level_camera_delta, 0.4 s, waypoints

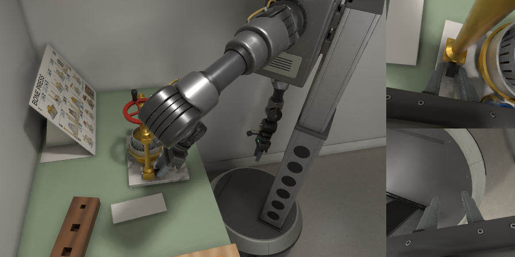R 431 1174 1105, -14 97 -19, 1 19 98, 40. L -71 766 644, -49 87 -10, -21 0 98, 28. Base. Camera 1572, 4 66 75, 100 -6 0

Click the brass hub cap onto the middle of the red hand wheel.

R500500500 L519469466500500500532 B500500500
